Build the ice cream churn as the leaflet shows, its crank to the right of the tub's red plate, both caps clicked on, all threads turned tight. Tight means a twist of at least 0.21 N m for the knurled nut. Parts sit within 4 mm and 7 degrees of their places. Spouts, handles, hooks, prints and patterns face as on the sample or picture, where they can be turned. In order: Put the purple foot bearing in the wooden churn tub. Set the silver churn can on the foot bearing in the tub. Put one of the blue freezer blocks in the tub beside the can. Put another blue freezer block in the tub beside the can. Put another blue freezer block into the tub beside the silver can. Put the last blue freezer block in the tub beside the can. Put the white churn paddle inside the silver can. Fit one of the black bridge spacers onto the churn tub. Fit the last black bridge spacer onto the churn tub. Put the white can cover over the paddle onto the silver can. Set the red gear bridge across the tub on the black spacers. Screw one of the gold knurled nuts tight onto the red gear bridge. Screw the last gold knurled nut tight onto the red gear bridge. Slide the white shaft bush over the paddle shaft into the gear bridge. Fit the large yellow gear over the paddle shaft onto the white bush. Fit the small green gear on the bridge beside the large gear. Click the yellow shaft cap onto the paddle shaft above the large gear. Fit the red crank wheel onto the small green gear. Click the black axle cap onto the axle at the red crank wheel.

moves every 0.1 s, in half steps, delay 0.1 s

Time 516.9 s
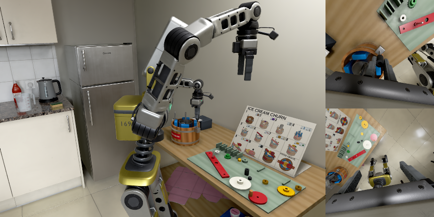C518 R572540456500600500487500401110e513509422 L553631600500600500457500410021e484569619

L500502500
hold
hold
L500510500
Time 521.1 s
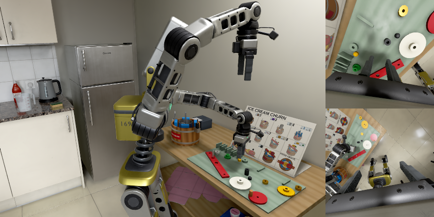C518 R572540455500600500487500401110e513509422 L601658517499600500437500422035e562596577

L519530470
L509520487500502500500
L504508496
hold
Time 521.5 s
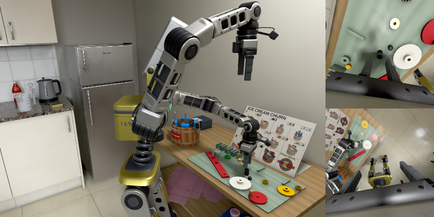C518 R572540456500600500487500401110e513509422 L605665509500600500435500424035e565600568

L500500500
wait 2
L500504500
L500512500
L500522502
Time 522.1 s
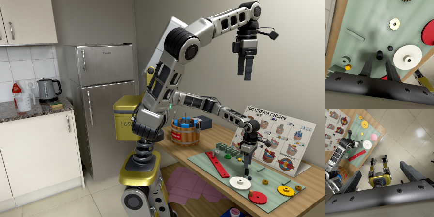C518 R572540456500600500487500401110e513509422 L606666509500600500435500424035e565600568

L498530502
L498534500
L498534500
L500526500
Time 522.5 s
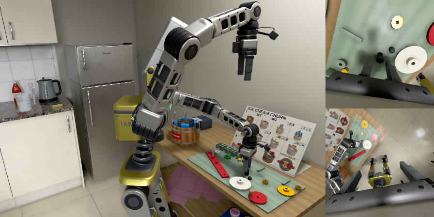C518 R572540456500600500487500401110e513509422 L605672509500600500435500424035e564602567

L500516500
hold
hold
L500500500500500500465
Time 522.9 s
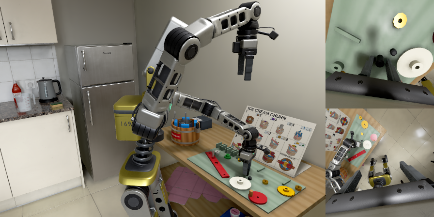C518 R572540456500600500487500401110e513509422 L605676509500600500435500424035e564604566

hold
hold
hold
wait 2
L500490500
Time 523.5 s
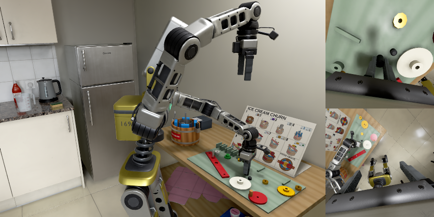C518 R572540456500600500487500401110e513509422 L605676509500600500435500424019e564604566

L498476502
L493458511
L486448525
L472446544
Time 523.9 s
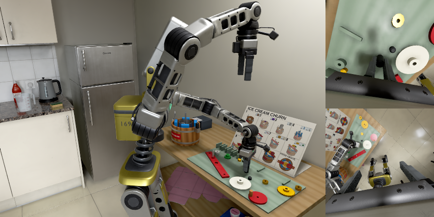C518 R572540455500600500487500401110e513509422 L605670510500600500435500424019e564602568

L460448561
L453452572
L451458578
L449460580
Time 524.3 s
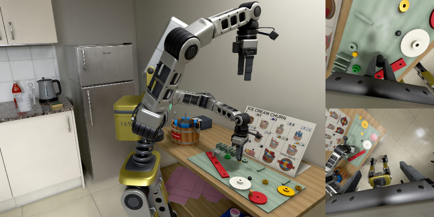C518 R572540456500600500487500401110e513509422 L597659523500600500435500424019e559596584

L449460580
L448460582500500500500
L446460581
L447460579
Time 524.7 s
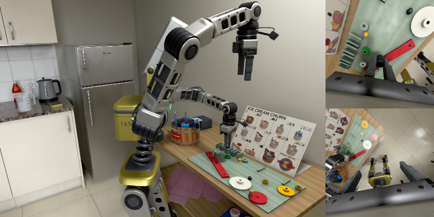C518 R572540455500600500487500401110e513509422 L585650541501600500435500424019e546590601

L449460580
L449460580
L449460580
L449460580
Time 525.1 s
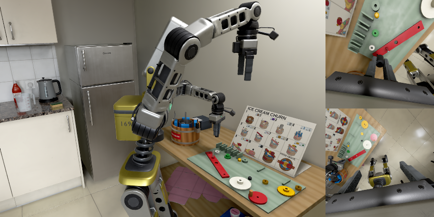C518 R572540456500600500487500401110e513509422 L574641559501600500435500424019e527582614

L448460582
L448460582
L449460580e401474507
L449462580e402484499
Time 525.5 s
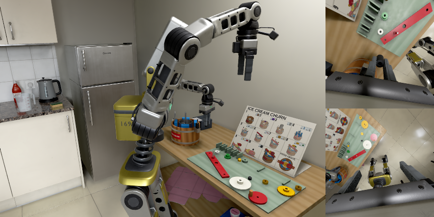C518 R572540456500600500487500401110e513509422 L562632577501600500435500424019e504574620

L446466581e402484491
L446470583
L446474583
L446478585
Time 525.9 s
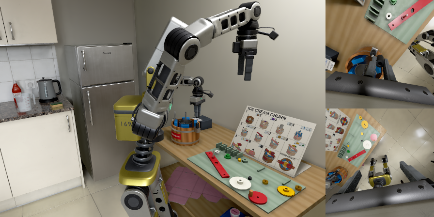C518 R572540456500600500487500401110e513509422 L550624595500600500435500424019e482570619

L446484587
L444488587e440500474
L444490585e452506478
L444498585
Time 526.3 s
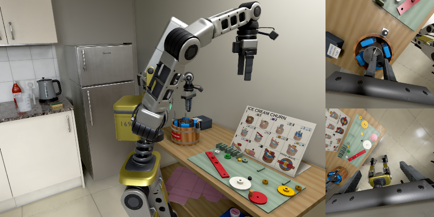C518 R572540455500600500487500401110e513509422 L538620614501600500435500424019e466568613

L446508585
L446516585
L448520582
L458524566e489508493
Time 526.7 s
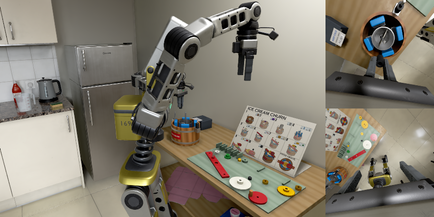C518 R572540455500600500487500401110e513509421 L526621633500600499435500424019e458568609

L467526551e494514497
L479522530
L491516513
L498508504
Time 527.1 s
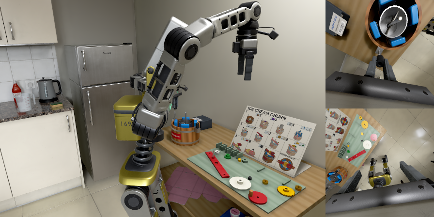C518 R572539456500600500487500401110e513509422 L518626645500600500435500424019e456570608

hold
L502500500
hold
L500500500
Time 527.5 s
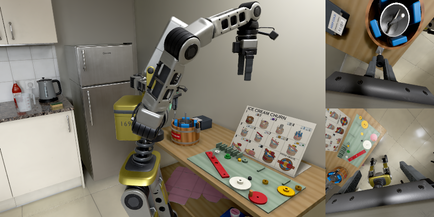C518 R572540456500600500487500401110e513509422 L518628646500600500435500424019e456570608

L500502500
L500506500
L500510500
L500512500
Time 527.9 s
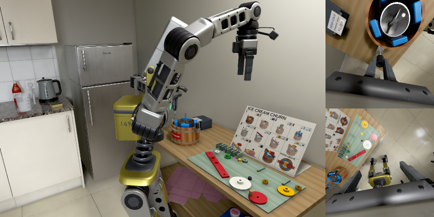C518 R572540456500600500487500401110e513509422 L518628646500600500435500424019e457570608

L500512500
L500512500
L500508500
L500504500
